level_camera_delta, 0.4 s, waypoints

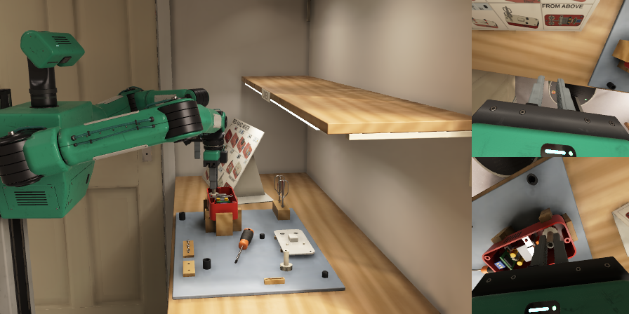R -76 450 1659, -1 100 1, 14 -1 99, 12. L -146 399 1896, -1 100 0, 9 0 -100, 22. Base. Camera 577, 0 21 98, 100 1 0

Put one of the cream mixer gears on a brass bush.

R500509500500500500488 L500500500500500500500 B500500500
